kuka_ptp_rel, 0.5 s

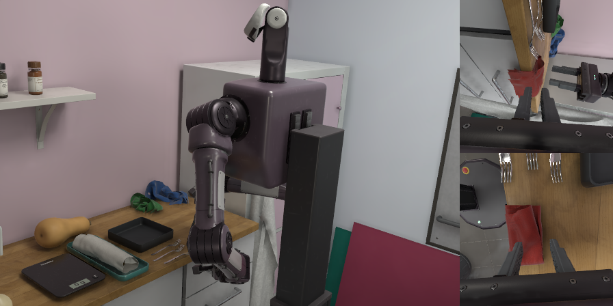R joints -9 4 -23 105 42 -94 72, 382 -138 935, 2 5 -100, 100 -1 2, 42. L joints -26 25 -60 89 31 23 -82, 251 -25 912, 80 -57 -21, 17 -12 98, 14. Torso joints 932. Base. Camera -739 1156 1708, 60 -75 -27, -77 -64 6

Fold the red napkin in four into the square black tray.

R: PTP_REL {A1 0.26, A2 -1.34, A3 0.21, A4 -4.31, A5 -0.39, A6 2.64, A7 -0.21}
